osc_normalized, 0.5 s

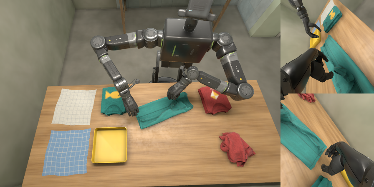R 428 -302 103, 0 0 -100, 80 60 0, 35, tips 15 22 124, 21 72 125, 4 72 125, -12 72 122, -28 75 109. L 324 -36 116, 29 12 -95, -37 93 1, 24, tips 15 -19 124, 15 -74 126, 6 -44 74, -10 -40 66, -22 -39 60. Base. Camera 758 -221 1074, -42 -4 -91, -9 100 -1

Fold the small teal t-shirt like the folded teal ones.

[0.000, 0.000, 0.000, 0.000, 0.000, 0.000, 0.26, 0.000, 0.000, 0.000, 0.000, 0.000, 0.000, 0.000, 0.000, 0.000, 0.000, 0.000, 0.000, 0.000, 0.000, 0.000, 0.358, -0.123, 0.065, -0.097, 0.226, -0.001, 0.49, 0.000, 0.000, 0.000, 0.000, 0.000, 0.000, 0.000, 0.000, 0.000, 0.000, 0.000, 0.000, 0.000, 0.000, 0.000, 0.000, 0.000, 0.000]
